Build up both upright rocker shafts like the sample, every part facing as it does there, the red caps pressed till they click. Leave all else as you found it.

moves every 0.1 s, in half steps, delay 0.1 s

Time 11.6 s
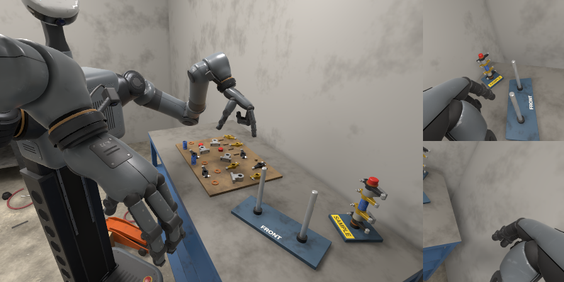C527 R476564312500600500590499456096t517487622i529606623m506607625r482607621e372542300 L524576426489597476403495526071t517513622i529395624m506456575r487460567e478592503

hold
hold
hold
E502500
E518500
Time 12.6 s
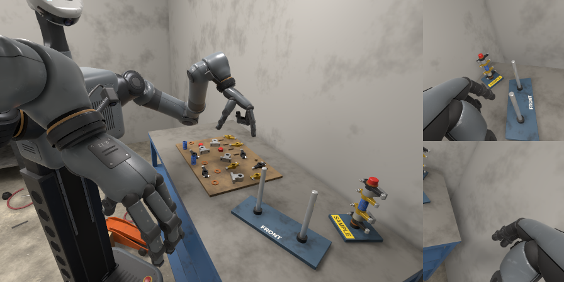C527 R476564312500600500590499456096t517487622i529606623m506607625r482607621e372542300 L524575426489597476403495526071t517513622i529395624m506456575r487460567e478592503

E593499
E558499
hold
hold
L500500502
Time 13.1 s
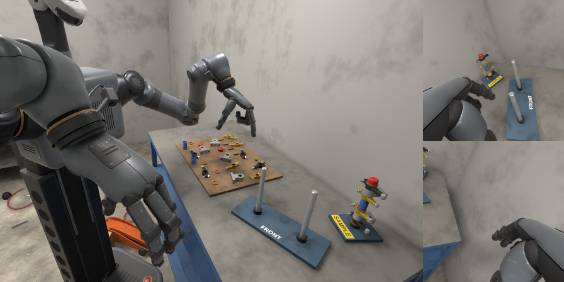C527 R476564312500600500590499456096t517487622i529606623m506607625r482607621e372542300 L524575426489597476403495526071t517513622i529395624m506456575r487460567e478592503

hold
hold
hold
L498518512500514500500t500497501i499508502e482502526
L498538526498530500500t500492502i499513502e461506551
L499560544496548502500t500488501i499515498e443522555
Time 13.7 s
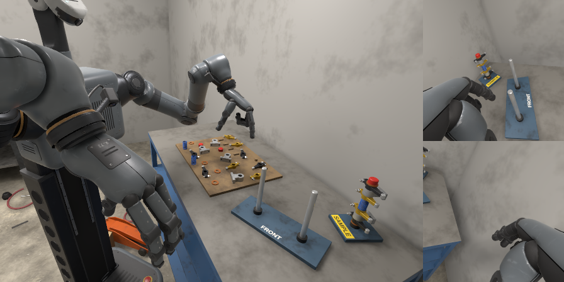C527 R476564312500600500590499456096t517487622i529606623m506607625r482607621e372542300 L523578427487597478406495533067t517511622i528400625m506456575r487460567e477592505

R500498504 L497578558496562502500t500490501i499511495e435534541
L495588562498568502500t500490498i500510489e439536529
L495592562498572502500t500489491i499511486
L497594560498574502500t500488486i499510490
L497592562498574502500t500489486i500503495
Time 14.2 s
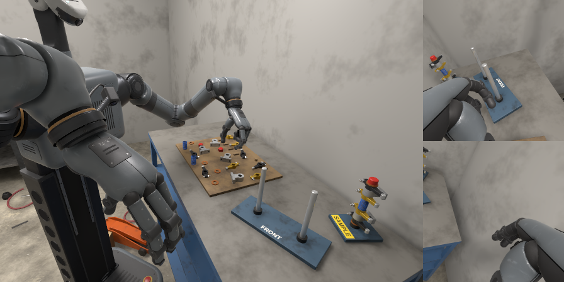C527 R476564312500600500590499456096t517487622i529606623m506607625r482607621e372542300 L522600443474596487441494581036t517492619i527422611m506456575r487460567e461599516

L495592562500574502500t500493493i500499500
R500500500 L493592562500574502500t500495500i499507498m500500499r500500499
L493588558502570502500t500500499i500502500m500499500r500501500e518470514
L493582554502566502500t500496498i500503499m500499500r500501500e524452522
L495562544502550502500t501488495i500507497m500500498r500500498e522462514
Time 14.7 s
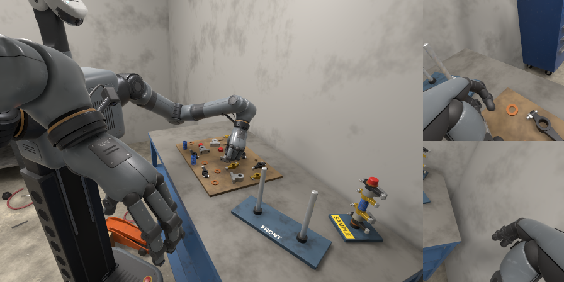C527 R476564312501600500590499456096t517487622i529606623m506607625r482607621e372542300 L520625460469595508505494600025t517483609i526427609m506456575r487460567e461597518

L497542530500534500500t500500499i500499500m500501500r500499500e516478506
L498520514500518498500e508488504
Lt499506501
L500500500
hold
